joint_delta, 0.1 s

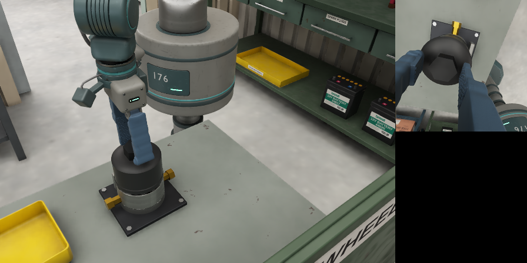R joints -12 36 100 0 45 -132, 579 120 148, -1 0 -100, -59 -81 1, 60. Torso joints 258. Base. Camera 999 423 567, -73 -28 -62, -36 93 1

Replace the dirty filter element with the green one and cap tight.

R488493514504492789500 B500500500
